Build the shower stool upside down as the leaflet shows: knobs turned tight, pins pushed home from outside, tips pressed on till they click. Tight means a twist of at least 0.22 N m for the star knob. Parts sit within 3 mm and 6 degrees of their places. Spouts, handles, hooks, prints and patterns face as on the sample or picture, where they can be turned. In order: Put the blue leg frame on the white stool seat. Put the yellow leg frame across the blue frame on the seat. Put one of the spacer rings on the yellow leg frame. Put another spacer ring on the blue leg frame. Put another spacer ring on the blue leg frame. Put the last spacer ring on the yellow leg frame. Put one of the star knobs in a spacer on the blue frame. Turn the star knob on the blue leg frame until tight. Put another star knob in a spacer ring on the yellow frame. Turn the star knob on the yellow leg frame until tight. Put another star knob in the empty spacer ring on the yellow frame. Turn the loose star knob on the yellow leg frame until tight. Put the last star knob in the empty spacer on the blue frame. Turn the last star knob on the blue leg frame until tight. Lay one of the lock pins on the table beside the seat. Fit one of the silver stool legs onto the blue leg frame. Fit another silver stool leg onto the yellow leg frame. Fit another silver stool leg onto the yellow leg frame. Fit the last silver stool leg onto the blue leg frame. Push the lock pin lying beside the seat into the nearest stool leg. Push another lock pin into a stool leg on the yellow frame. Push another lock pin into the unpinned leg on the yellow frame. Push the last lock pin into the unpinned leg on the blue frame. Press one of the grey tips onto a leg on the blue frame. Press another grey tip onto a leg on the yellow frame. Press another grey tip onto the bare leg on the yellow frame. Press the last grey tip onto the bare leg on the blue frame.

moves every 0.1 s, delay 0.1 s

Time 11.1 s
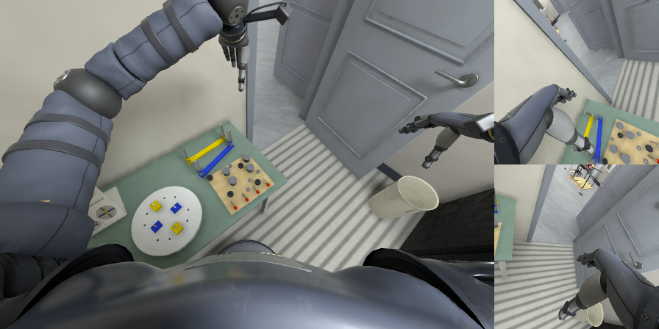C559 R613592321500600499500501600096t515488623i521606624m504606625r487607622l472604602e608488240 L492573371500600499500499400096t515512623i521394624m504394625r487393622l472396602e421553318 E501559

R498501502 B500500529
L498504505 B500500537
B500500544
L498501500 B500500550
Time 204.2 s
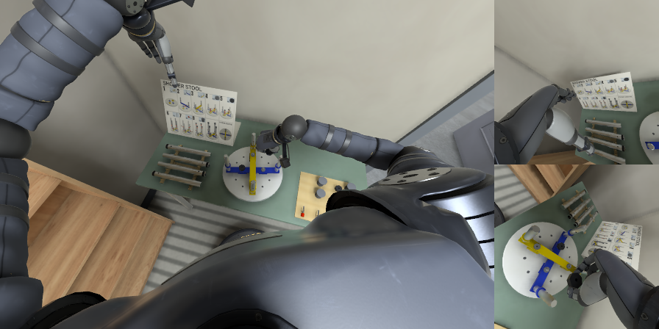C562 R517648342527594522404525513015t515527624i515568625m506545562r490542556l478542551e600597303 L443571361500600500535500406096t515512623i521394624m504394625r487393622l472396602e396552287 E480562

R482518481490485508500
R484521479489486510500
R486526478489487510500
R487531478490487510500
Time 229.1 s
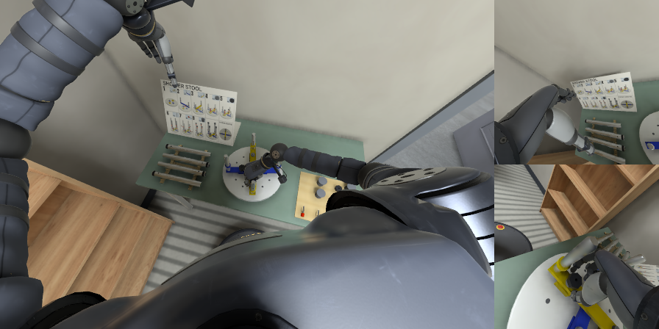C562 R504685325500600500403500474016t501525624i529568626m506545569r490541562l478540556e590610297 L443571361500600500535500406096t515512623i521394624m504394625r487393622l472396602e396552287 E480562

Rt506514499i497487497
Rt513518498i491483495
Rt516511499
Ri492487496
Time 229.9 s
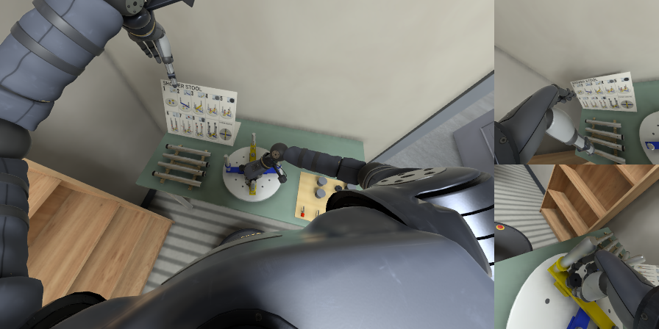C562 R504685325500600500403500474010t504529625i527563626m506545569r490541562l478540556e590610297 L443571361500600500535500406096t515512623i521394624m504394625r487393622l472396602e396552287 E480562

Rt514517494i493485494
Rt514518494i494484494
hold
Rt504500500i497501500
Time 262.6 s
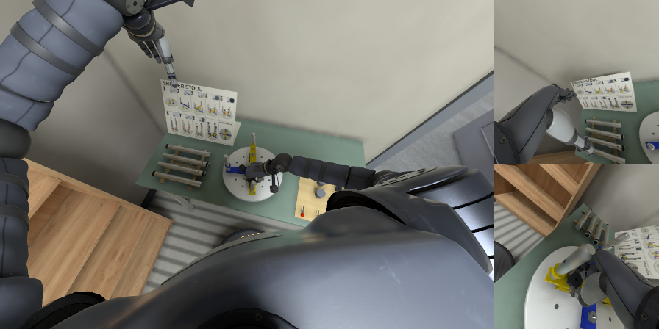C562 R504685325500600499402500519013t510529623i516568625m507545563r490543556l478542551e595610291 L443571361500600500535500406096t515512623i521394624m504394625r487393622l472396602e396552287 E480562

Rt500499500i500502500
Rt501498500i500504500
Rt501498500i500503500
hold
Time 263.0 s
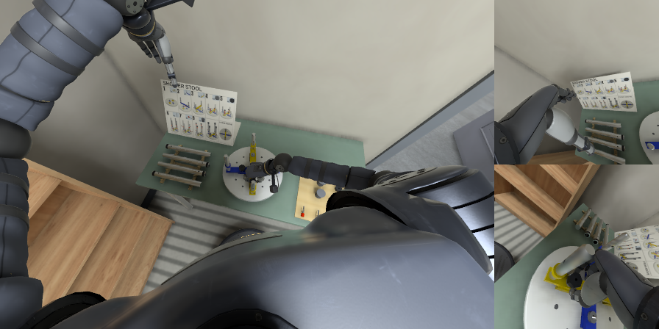C562 R504685325500600499402500519018t510525623i516573625m507545563r490543556l478542551e595610291 L443571361500600500535500406096t515512623i521394624m504394625r487393622l472396602e396552287 E480562

Rt501498500m500500501r500499501l500500501
Rt503496500i500499500m500499506r500498504l501498503
Rt503496501i499498501m500498507r500499503l501497504
Rt503498501m500499507r500499506l500499504
Rt503500500i500501500m499500507r500499507l500499506
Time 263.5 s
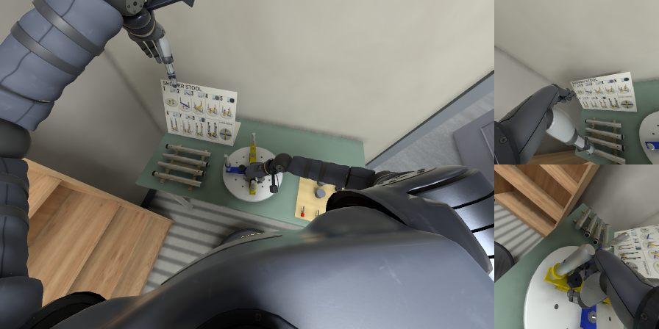C562 R504685325500600499402500519021t513522624i515572625m507543569r490542559l479539554e595610291 L443571361500600500535500406096t515512623i521394624m504394625r487393622l472396602e396552287 E480562

R499501501500498500500t502500500i500501500r500499503l500500502
R498500501501495500500m500500502r500500502l501500502
R498500502501491500500m500501501r500500502l501500501
R499500501501490500500i500499500r500500502
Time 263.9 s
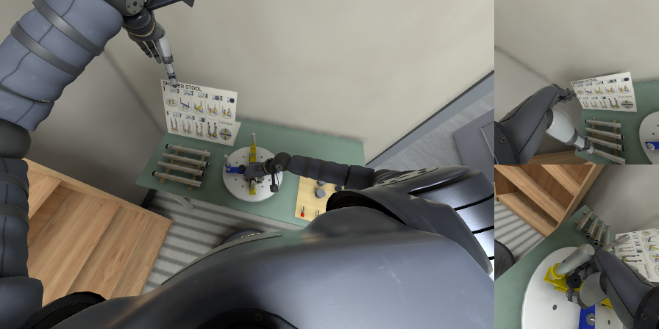C562 R503684325500600500401500514021t515522624i515573626m506543574r490541564l478539558e595609292 L443571361500600500535500406096t515512623i521394624m504394625r487393622l472396602e396552287 E480562

R499500501500491501500
R500501500500493501500
R500501500500496500500
hold
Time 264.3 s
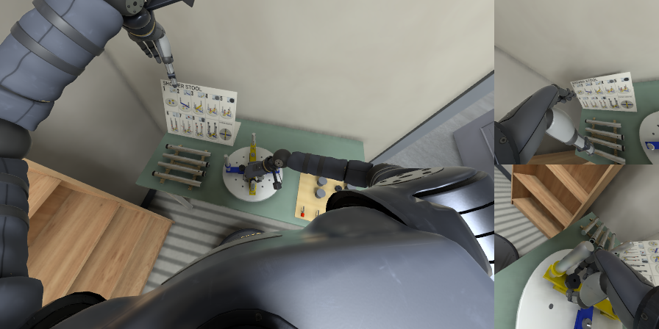C562 R503684326500600500400500502022t515521624i515573626m506544574r490540566l479539559e594608296 L443571361500600500535500406096t515512623i521394624m504394625r487393622l472396602e396552287 E480562

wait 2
Rt500504501i500494500
hold
Rt500504500i500494500
Rt500499500i500494500
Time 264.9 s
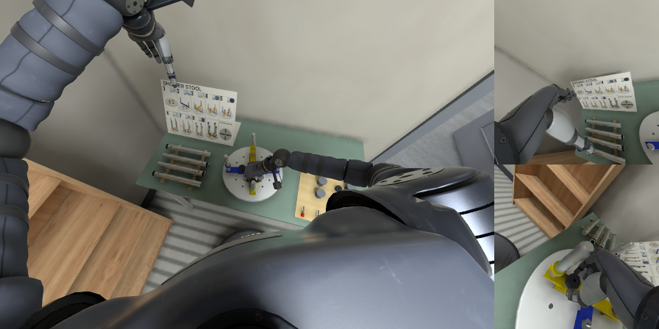C562 R503684326500600500400500502018t515523625i515568626m506544574r490540566l479539559e594608296 L443571361500600500535500406096t515512623i521394624m504394625r487393622l472396602e396552287 E480562

Rt500504499i500498499
Rt501511498i501492498m500500499r500500499l500500499
Rt501518496i502486496m500500497r500500497l500500497
Rt501521495i502483495l501500497
Rm500500497r500500497
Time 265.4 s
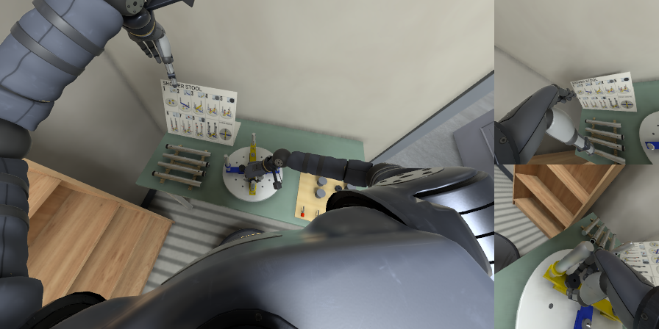C562 R503684326500600500400500502015t515525625i515566625m506544573r490540564l479539557e594608296 L443571361500600500535500406096t515512623i521394624m504394625r487393622l472396602e396552287 E480562

Rm500500497r500500497l501501498
Ri503483495m500500497l501500498
Rm500500497r500500497l500500498
Rm500500497l500500498
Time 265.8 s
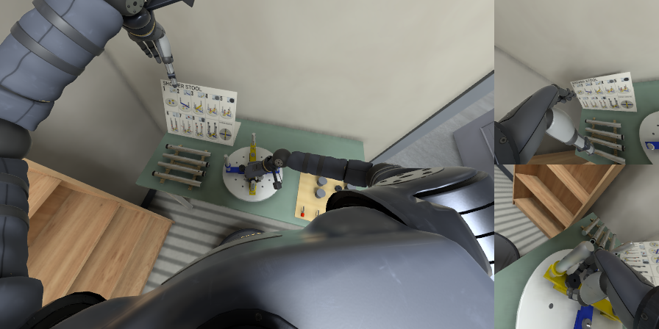C562 R503684326500600500400500502015t515525625i515566625m506544569r490540560l479539554e594608296 L443571361500600500535500406096t515512623i521394624m504394625r487393622l472396602e396552287 E480562

Rm500500497r500501497l500500498
hold
Rm500500497r500501498l500501498
hold
hold
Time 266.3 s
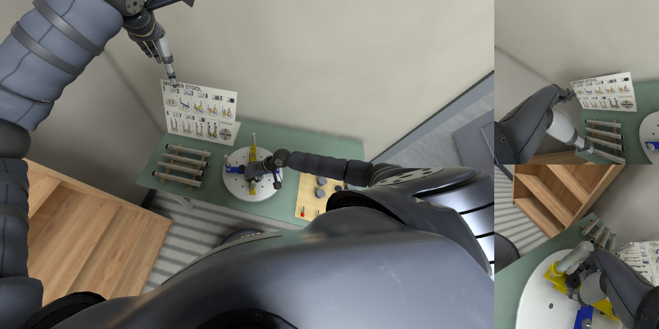C562 R503684326500600500400500502015t515525625i515566625m506544565r490541557l479540552e594608296 L443571361500600500535500406096t515512623i521394624m504394625r487393622l472396602e396552287 E480562

Rm500501498r500501499l500501499
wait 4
Rt501513497i502488497m500500501r500500501l500500501
Rt500498500i500502500m500500502r500499502
Rt499495500i501505500m500500503l500499502
Rt493497500i506503500r500499502l501499502
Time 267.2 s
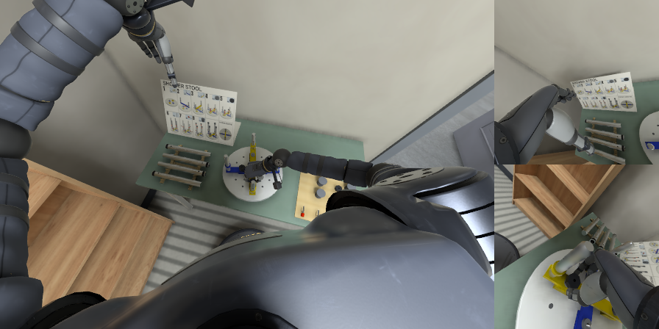C562 R503684326500600500400500502019t515522625i516568626m506545564r490541558l478541552e594608296 L443571361500600500535500406096t515512623i521394624m504394625r487393622l472396602e396552287 E480562

Rt487501500i513499500m500500502r500500502
Rt484507500i516494500m500499502r500500502l501500502
Rt487509500i511492500r500500502
Rt497511500i503490499m500500502
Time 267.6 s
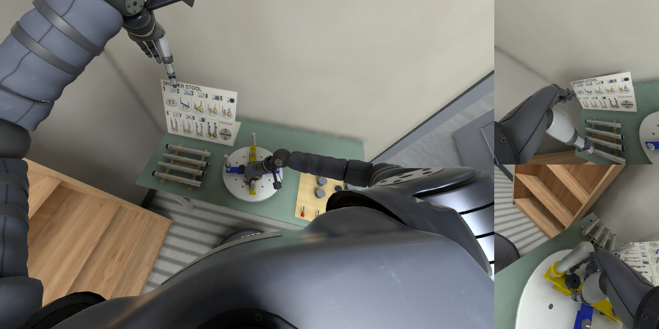C562 R503684326500600500400500502016t500524625i531566626m506545566r490541560l479540554e594608296 L443571361500600500535500406096t515512623i521394624m504394625r487393622l472396602e396552287 E480562

Rt508515500i495486497r500500501
Rt514517498i491483494r500500501l500500501
Rt516511499i491486495
hold
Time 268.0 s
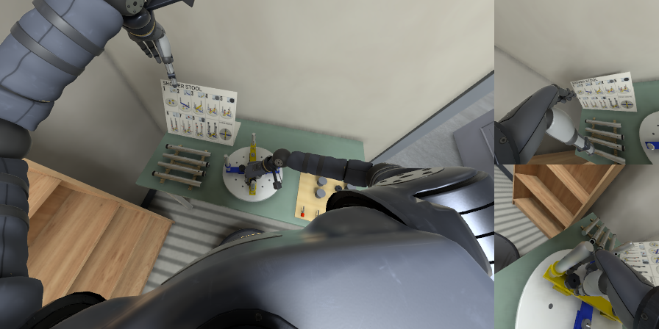C562 R503684326500600500400500502005t500532625i531560625m506545568r491541561l479540555e594608296 L443571361500600500535500406096t515512623i521394624m504394625r487393622l472396602e396552287 E480562

Rm500500501
Rt515511498i492486494r500500501
Rt516512498i492486494
Rt517512497i492486494
Rt517513497i492486494
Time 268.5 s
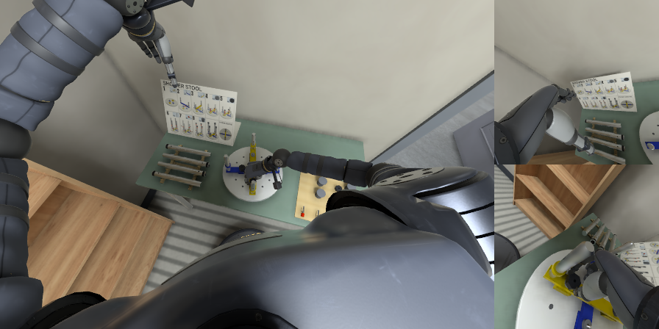C562 R503684325500600500400500501007t500531624i528561625m506545569r491541562l479540555e594608296 L443571361500600500535500406096t515512623i521394624m504394625r487393622l472396602e396552287 E480562

Rt518514497
hold
Rt509496501i498503500
Rt508493501i499506500
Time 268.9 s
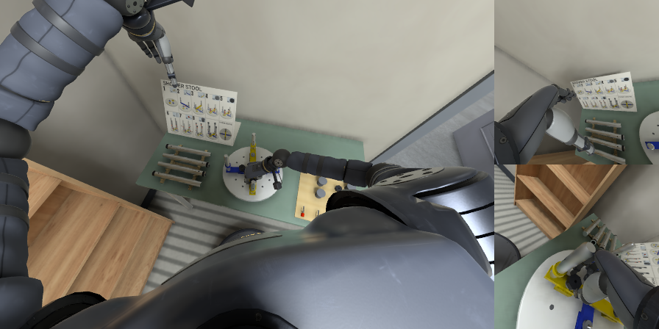C562 R503684325500600500400500501009t500529624i523562626m506545569r491541562l479540555e594608296 L443571361500600500535500406096t515512623i521394624m504394625r487393622l472396602e396552287 E480562

Rt507493501i500506500
Rt500497500i503502499
Rt494501500i507498500
Rt490505500i509495500
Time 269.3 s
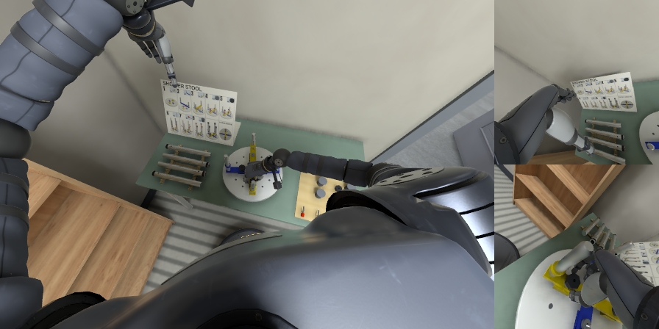C562 R503684326500600500400500502020t506522625i524569625m506545569r491541562l479540555e594608296 L443571361500600500535500406096t515512623i521394624m504394625r487393622l472396602e396552287 E480562

Rt490507500i508494500
Rt496508500i503493499
Rt505512500i496489498
Rt513516499i491484496
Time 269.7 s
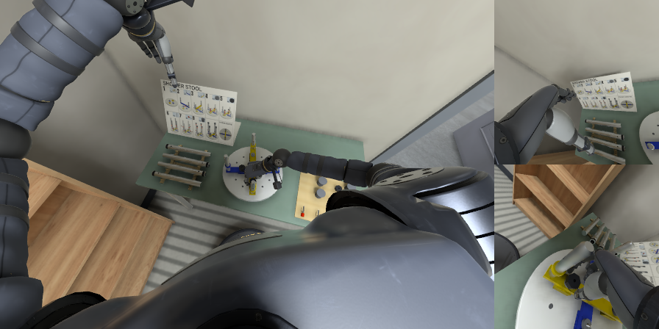C562 R503684326500600500400500502009t497530625i533561625m506545569r491541562l479540555e594608296 L443571361500600500535500406096t515512623i521394624m504394625r487393622l472396602e396552287 E480562

Rt514516498i490483494
Rt515510499i492486495
hold
Rt515511499
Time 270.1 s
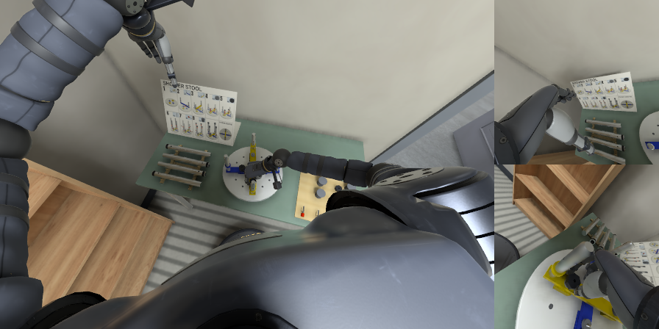C562 R503684326500600500400500502006t500532625i530560626m506545569r491541562l479540555e594608296 L443571361500600500535500406096t515512623i521394624m504394625r487393622l472396602e396552287 E480562

Rt515511499i492486495
Rt515512498i492486494
Rt516512498
Ri494486494
Ri494486494
hold
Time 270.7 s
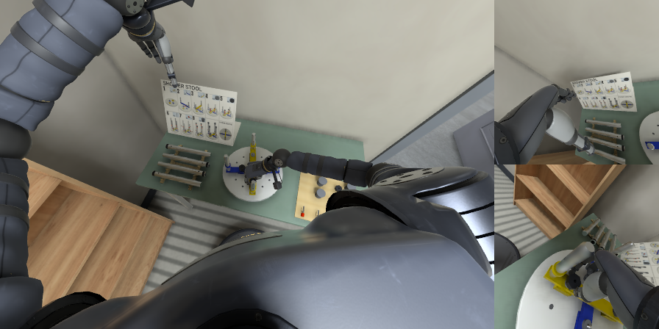C562 R503684325500600500400500501008t500531624i526561625m506545569r491541562l479540555e594608296 L443571361500600500535500406096t515512623i521394624m504394625r487393622l472396602e396552287 E480562

Rt510510499i496490496
Rt505499500i499500499
Rt502493501i502506500
Rt504493501i500506500
Rt506493501i496505500
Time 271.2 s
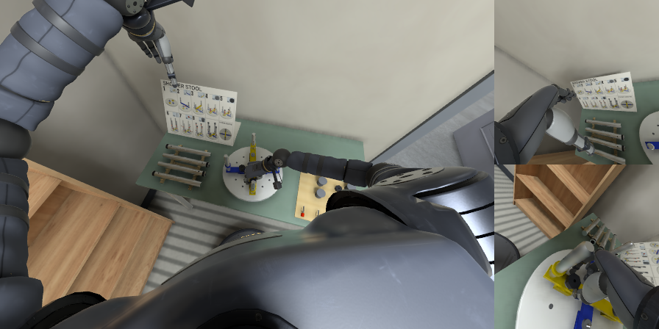C562 R503684326500600500400500502015t502525625i527567625m506545569r491541562l479540555e594608296 L443571361500600500535500406096t515512623i521394624m504394625r487393622l472396602e396552287 E480562

Rt509495500i492504500
Rt510497500i490503500
Rt499500500i501500500
Rt501501500i498501500m500499503r500500502l500500501
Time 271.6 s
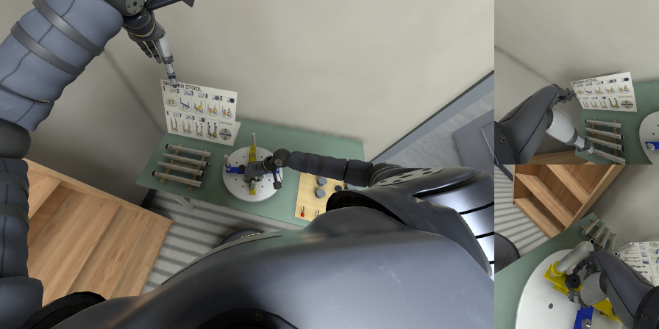C562 R503684326500600500400500502022t512521625i519571625m506545569r491541562l479540555e594608296 L443571361500600500535500406096t515512623i521394624m504394625r487393622l472396602e396552287 E480562

Rt503501499i496501500m500499505r499500502l500500502
hold
Rt504508500i497497500r500499502l500499503
Rt502505500i500495500m500500501
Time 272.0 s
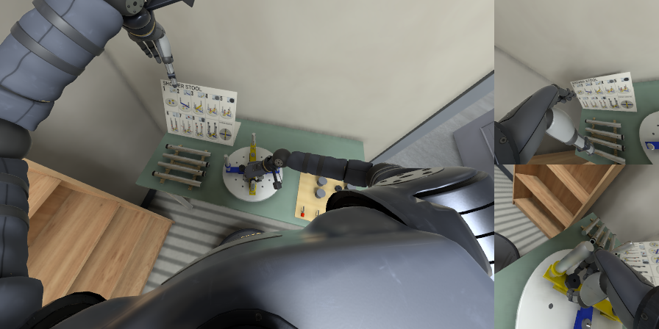C562 R503684326500600500400500502021t514522624i515572625m506544573r490541564l478540557e594608296 L443571361500600500535500406096t515512623i521394624m504394625r487393622l472396602e396552287 E480562

Rt501499500i500495500
Ri500495500
Rt501513497i501489497
Rt504538486i505468486m500500498r500501498l501500498
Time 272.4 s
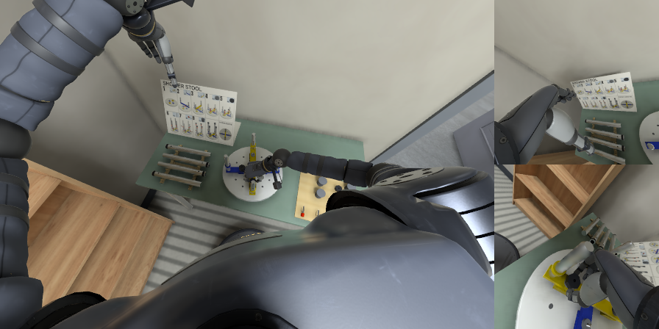C562 R503684326500600500400500502017t515523624i515566625m506544574r490540566l478539559e594608296 L443571361500600500535500406096t515512623i521394624m504394625r487393622l472396602e396552287 E480562

Rt507554471i510453470m500500497r500500497
Rt509558464i511450463m500500497l501500497
Rm500500497r500500497
Rm500500497r500500497l501500498
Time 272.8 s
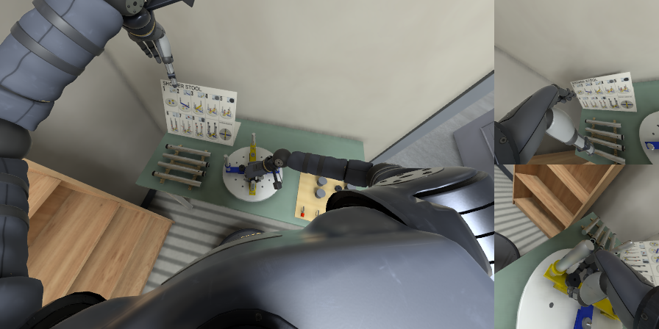C562 R504684326500600500400500502012t515530623i515569624m507544571r490540563l479539556e594607296 L443571361500600500535500406096t515512623i521394624m504394625r487393622l472396602e396552287 E480562

R497500500i512447465m500500497l500500498
Rm500500497r500500497l500500498
R497499500
R497499500m500500497r500501497l500501498
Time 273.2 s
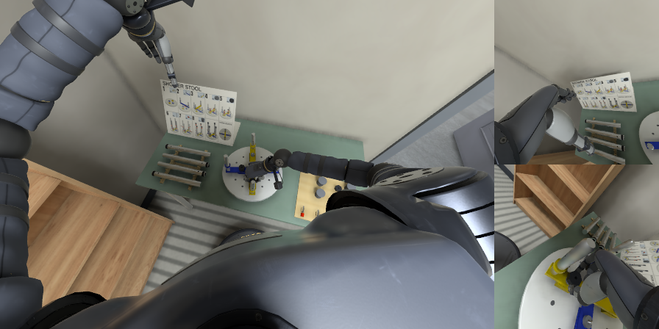C562 R504685326500600500400500502011t515532623i515571624m507544567r491540560l479539554e594607296 L443571361500600500535500406096t515512623i521394624m504394625r487393622l472396602e396552287 E480562

R498499500
Rt509549466m500500497l500501498
Rm500501498r499501499
R498499500
hold
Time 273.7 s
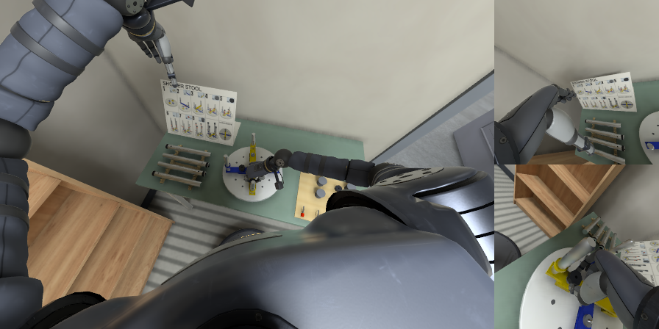C562 R505685325500600500400500502010t515534623i514573624m507544563r490541557l479541552e595607296 L443571361500600500535500406096t515512623i521394624m504394625r487393622l472396602e396552287 E480562

Rr500501499l500501499
R498499500
hold
R498499500
hold
R499499500
hold
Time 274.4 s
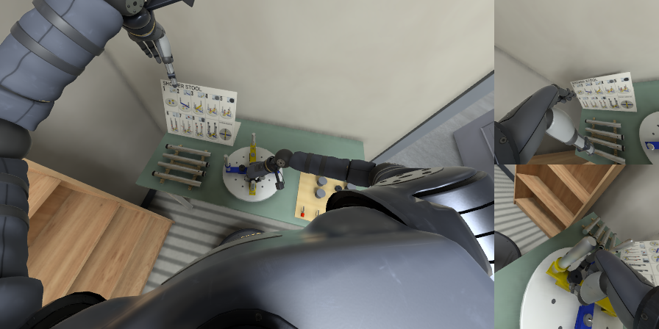C562 R506685325500600500400500502009t515535622i514575624m507545563r490542556l478542551e595607295 L443571361500600500535500406096t515512623i521394624m504394625r487393622l472396602e396552287 E480562

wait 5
R499499501
hold
hold
hold
hold
R498499500500502500500
R498499501500504500500
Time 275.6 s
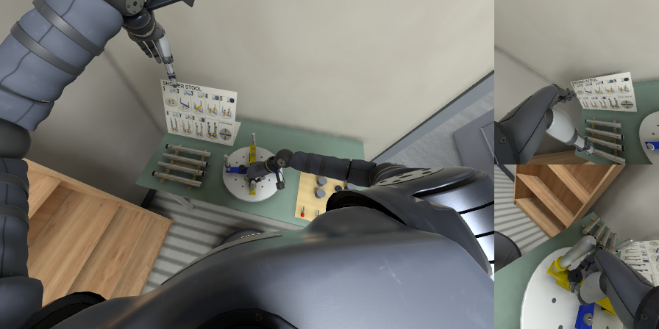C562 R506685325500600500400500502009t515537622i514576624m507545563r490542556l478542551e596607295 L443571361500600500535500406096t515512623i521394624m504394625r487393622l472396602e396552287 E480562

R498499501501505500500
R498499501501505500500
R498499501500505500500
R498499501500504500500
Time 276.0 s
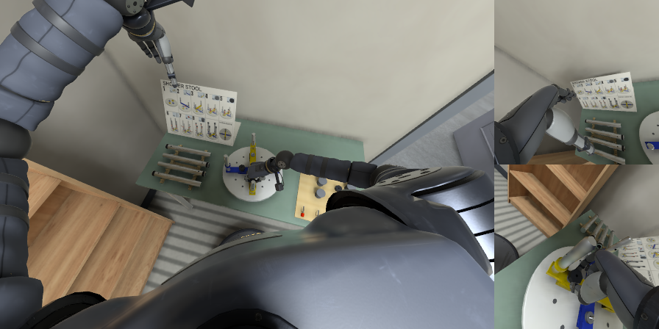C562 R506685325500600500400500508009t514537622i515576624m507545563r490542556l478542551e596607294 L443571361500600500535500406096t515512623i521394624m504394625r487393622l472396602e396552287 E480562

R498499502500504500500
R498499502501505500500
R498499502501505500500
R498499502500505500500
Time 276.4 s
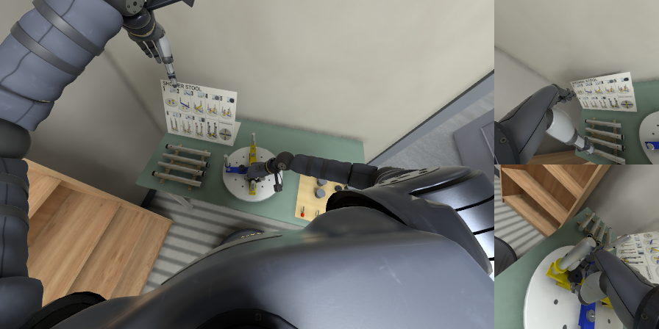C562 R506685325499600500401499513009t513537621i515576624m507545563r490542556l478542551e596608293 L443571361500600500535500406096t515512623i521394624m504394625r487393622l472396602e396552287 E480562

R499499502500505500500
R499499503501505500500
R498499503501505500500
R498498503500505499500
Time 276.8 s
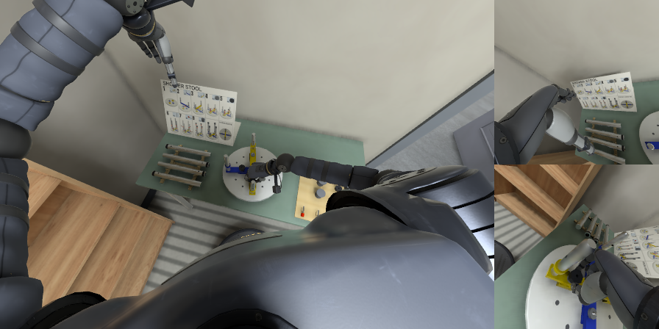C562 R506685325499600500402499519008t511537621i516576624m507545563r490542556l478542551e597609290 L443571361500600500535500406096t515512623i521394624m504394625r487393622l472396602e396552287 E480562

R499498503500504499500
R499499503501503500500
R499499504501503500500t515545468r500501499
hold
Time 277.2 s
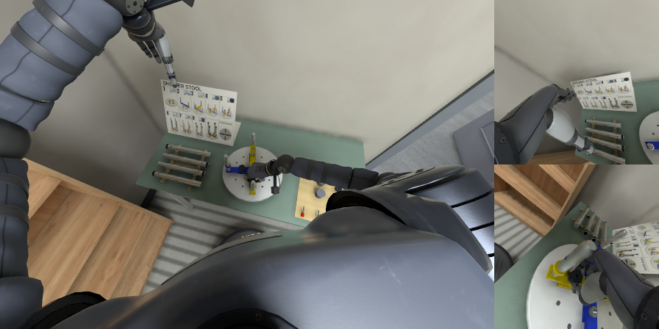C562 R506685325499600500403500523008t511537621i516576624m507545563r490542556l478542551e597609289 L443571361500600500535500406096t515512623i521394624m504394625r487393622l472396602e396552287 E480562

R499498503501502500500
R499499503501502500500
R499499503500503500500
hold
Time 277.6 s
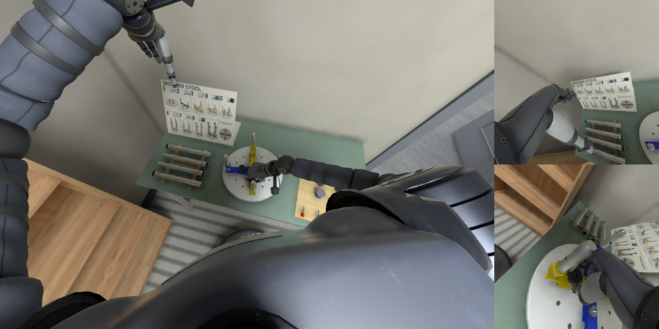C562 R506685325499600500403499524008t511537621i516576624m507545563r490543555l478542551e597609289 L443571361500600500535500406096t515512623i521394624m504394625r487393622l472396602e396552287 E480562

R499499503501503499500
Rt516545467i512440465
R499499503500503500500
hold
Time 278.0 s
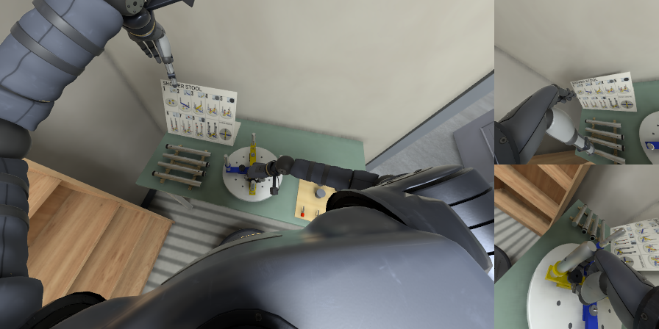C562 R506685325500600500404500526008t511537621i516576624m507545563r490543555l478542551e597610288 L443571361500600500535500406096t515512623i521394624m504394625r487393622l472396602e396552287 E480562

R500501500500499500500
hold
hold
hold
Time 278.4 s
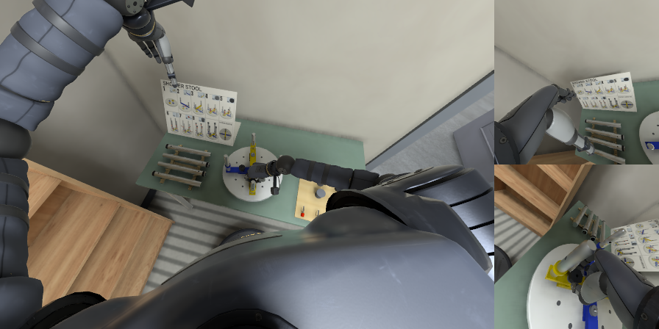C562 R506685325499600500403499525008t512537621i516576624m507545563r490543555l478542551e597609288 L443571361500600500535500406096t515512623i521394624m504394625r487393622l472396602e396552287 E480562

hold
Rt512533482i506455483
Rt503508498i500489499
Rt500499500i500501500
Rt500499499i499504499
Rt501499499i499505500
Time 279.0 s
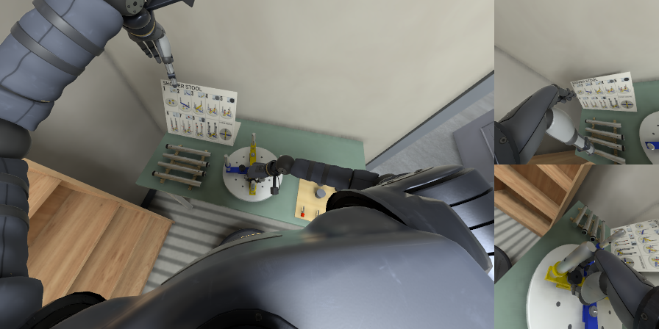C562 R506685325499600500403499525012t510534622i516578624m507545563r490543555l478542551e597610288 L444571361500600500535500406096t515512623i521394624m504394625r487393622l472396602e396552287 E480562

Rt501494500i499505500m500500501r500499501l500500501
Rt503482502i500508501m500499505r500498504l500499504
Ri500504501m500498507r500497505l500499503
Rt503488502i500500501m500499507r500499506l501498505
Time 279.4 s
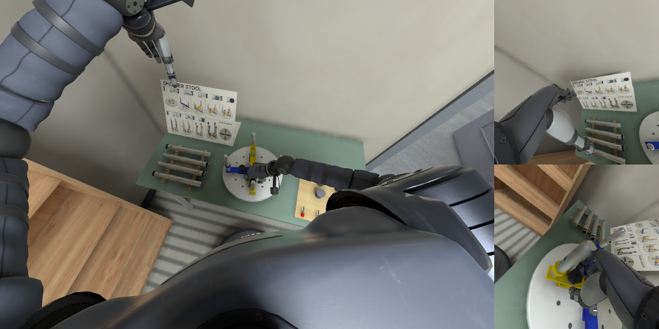C562 R506685325499600500403500526029t513520623i515585625m507543568r490541559l478541554e597610288 L443571361500600500535500406096t515512623i521394624m504394625r487393622l472396602e396552287 E480562

Ri500496501m500500506l500500503
Ri500494500r500500502l500500503
Ri500495500r500500502l500500502
Rm500500501r500500502
